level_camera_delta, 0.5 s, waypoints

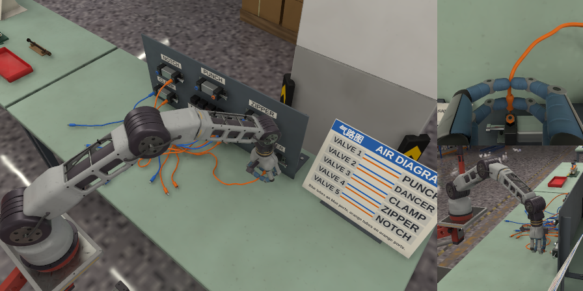R 143 1012 759, 4 100 5, -76 0 65, 0, tips 18 -7 129, 18 8 131, -18 10 131, -18 -11 131. Base. Camera 1089, -2 74 67, 100 2 0

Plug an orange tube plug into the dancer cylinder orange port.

R513500515497499502500t500513491i500478483m500475482r500526482 B500500500
